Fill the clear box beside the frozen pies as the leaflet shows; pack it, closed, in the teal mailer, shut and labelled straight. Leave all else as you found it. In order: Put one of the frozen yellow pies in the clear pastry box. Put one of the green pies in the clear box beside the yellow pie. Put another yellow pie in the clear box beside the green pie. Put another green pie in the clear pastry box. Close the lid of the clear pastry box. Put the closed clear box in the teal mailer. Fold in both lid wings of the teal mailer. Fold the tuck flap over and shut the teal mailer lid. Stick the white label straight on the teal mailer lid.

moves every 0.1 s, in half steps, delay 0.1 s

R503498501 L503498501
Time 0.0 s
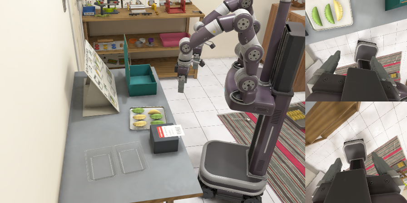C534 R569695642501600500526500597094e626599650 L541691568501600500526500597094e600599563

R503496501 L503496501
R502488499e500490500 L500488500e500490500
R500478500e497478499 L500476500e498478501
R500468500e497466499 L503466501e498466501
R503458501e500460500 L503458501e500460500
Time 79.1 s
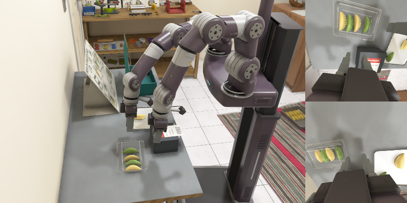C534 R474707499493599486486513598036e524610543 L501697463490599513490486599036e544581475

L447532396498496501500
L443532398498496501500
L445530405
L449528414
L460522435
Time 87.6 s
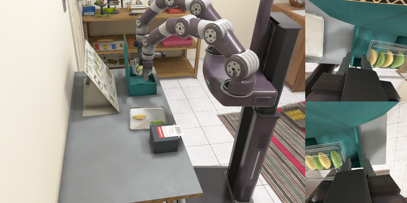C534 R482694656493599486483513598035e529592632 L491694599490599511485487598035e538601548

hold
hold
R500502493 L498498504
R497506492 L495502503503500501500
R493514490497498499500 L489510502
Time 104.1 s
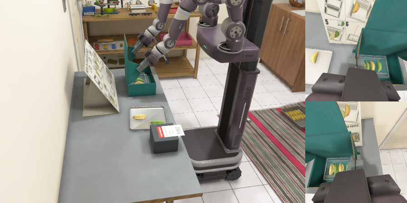C534 R473681654427567488484500599006e540578674 L483682599427567488483499599006e557580602

R530522490490530535500 L525522517498472537500
R535532499489516545500 L530530514494484547500
R534538501491506551500 L531536511491492551500
R530542502489502553500 L527540509490498554500
R525540502490500547500 L524536508492502550500
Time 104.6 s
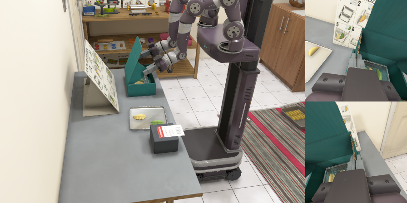C534 R480689654406532493494505600006e540602661 L490690601409533476473495596005e554603612

R521532503494498535500 L520526506493502538500
R516520502496498524500 L514514503496500524500e489562512
R510510501 L509506503498500511500
hold
hold
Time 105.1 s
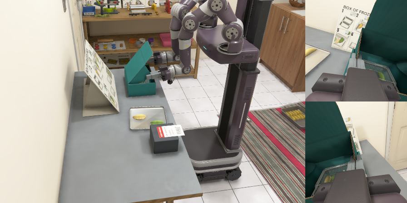C534 R483694654401514491492507599006e541617659 L493694602404514476475493597005e552617615

hold
R502500499500500500540
R502500499500500500540
R502498499500500500540
R503496501500500500527
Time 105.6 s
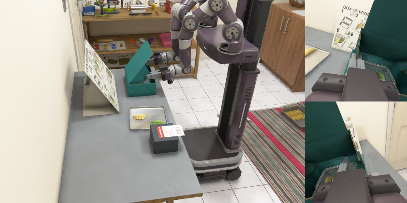C534 R483694654401514491492507599054e541617659 L493694602404514476475493597005e552617615

hold
hold
R506498501
R515498505
R529494508501498502500
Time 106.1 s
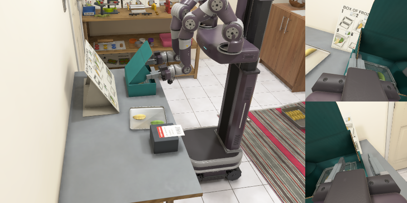C534 R485693655401514491492506599072e541617659 L493694602404514476475493597005e552617615

R545486511
R554474513504496499500
R545450511510490501500
R529424508514484500500
R511402498527474497500
